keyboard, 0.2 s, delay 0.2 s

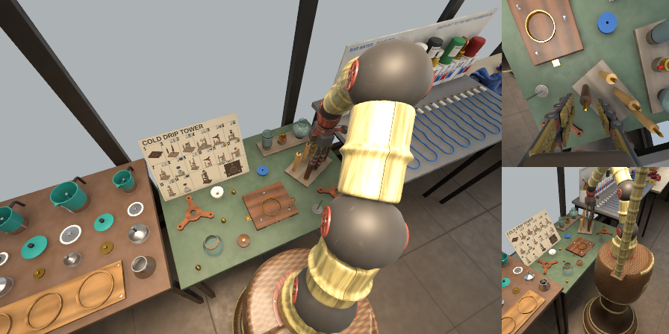R 266 783 593, 0 100 0, -14 0 99, 42. Base. Head -23 55. Camera 962, 0 82 57, 100 0 0

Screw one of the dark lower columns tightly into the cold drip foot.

> f15 s1
